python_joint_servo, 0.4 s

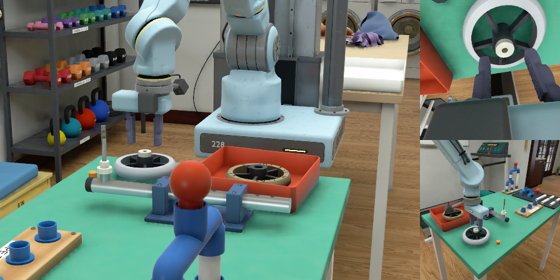R joints 2 33 -11 114 0 40 -29, 514 -83 855, -1 0 -100, -1 -100 0, 41. Torso joints 462. Camera 1704 361 1198, -93 -26 -26, -27 96 1
arm.servo_j([0.034, 0.574, -0.191, 1.986, -0.003, 0.698, -0.511])
arm.gripper.move(0.041)
torso.move(0.462)

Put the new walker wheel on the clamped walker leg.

arm.servo_j([0.046, 0.617, -0.178, 1.995, 0.026, 0.637, -0.504])
